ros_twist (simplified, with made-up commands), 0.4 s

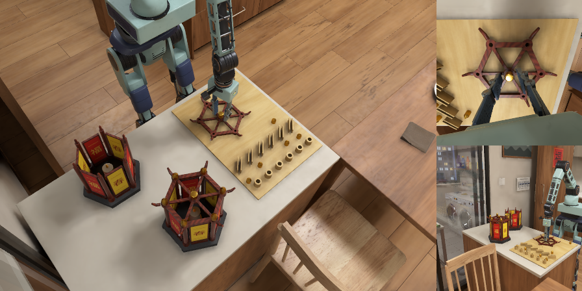R 443 7 47, 0 0 -100, -97 -26 0, 40. Base. Camera 1043 -599 1190, -37 37 -85, 66 75 4

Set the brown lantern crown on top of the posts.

twist: {linear: {x: 0.000, y: 0.000, z: -0.001}, angular: {x: 0.00, y: 0.00, z: 0.00}}
gripper: {position: 0.013}
cmd_vel: {linear: {x: 0.000, y: 0.000}, angular: {z: 0.000}}
